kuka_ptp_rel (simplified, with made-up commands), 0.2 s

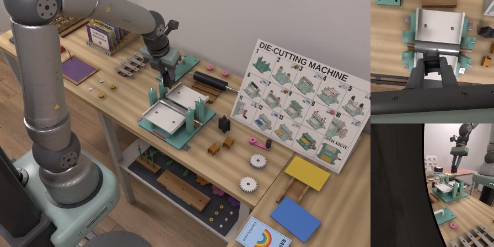R joints 5 7 5 124 3 35 -13, 473 6 227, 24 4 -97, 18 -98 0, 24. Torso joints 530. Camera -168 -634 981, 50 45 -74, 63 -78 -5

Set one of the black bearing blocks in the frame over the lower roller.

PTP_REL {A1 -7.64, A2 2.22, A3 0.28, A4 -0.19, A5 -7.42, A6 -2.68, A7 19.72}
GRIP(16.0)
